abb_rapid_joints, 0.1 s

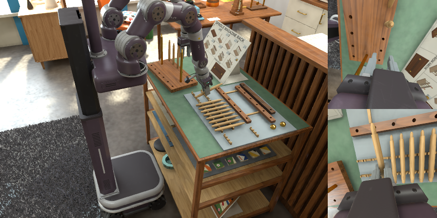R joints -11 40 53 71 5 -2 5, 489 -104 77, 30 6 -95, 4 -100 -5, 14. L joints 0 38 31 81 -1 29 98, 485 190 166, 1 1 -100, 99 12 1, 34. Torso joints 848. Base. Camera -150 -1159 908, 27 74 -62, 94 -35 -1
T_ROB_R: MoveAbsJ [-11.4,39.7,53.1,70.9,4.6,-1.7,4.6], vmax, fine, tool0;
T_ROB_R: g_MoveTo 13.8;
T_ROB_L: MoveAbsJ [-0.1,38.4,31.1,81.2,-1.3,28.9,98.4], vmax, fine, tool0;
T_ROB_L: g_MoveTo 33.7;
Set_torso [848.2];
Set_base [0.0,0.0,0.0];

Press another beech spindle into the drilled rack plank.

T_ROB_R: MoveAbsJ [-12.0,35.8,56.4,76.1,0.5,-15.4,7.8], vmax, fine, tool0;
T_ROB_R: g_MoveTo 0.0;
T_ROB_L: MoveAbsJ [-6.8,36.1,30.8,79.4,-0.5,33.6,104.4], vmax, fine, tool0;
Set_torso [847.0];
Set_base [0.0,0.2,0.0];
